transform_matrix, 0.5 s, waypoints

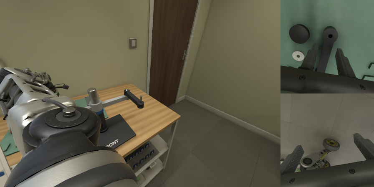R 100 -500 723, 0 0 -100, -87 -50 0, 110. L -71 778 832, 0 0 -100, -12 -99 0, 38. Base. Head 55 30. Camera 92 74 1226, 50 71 -50, 82 -57 0
right matrix: 0.501 -0.866 -0.001 0.100 -0.866 -0.501 -0.002 -0.500 0.001 0.002 -1.000 0.723; gripper: 0.110
left matrix: 0.993 -0.119 -0.001 -0.071 -0.119 -0.993 0.000 0.778 -0.001 0.000 -1.000 0.832; gripper: 0.038
base: 0.000 0.000 0.000
head: 0.960 0.522

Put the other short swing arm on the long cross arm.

left matrix: 0.993 -0.120 -0.002 -0.071 -0.120 -0.993 0.001 0.779 -0.002 -0.001 -1.000 0.804
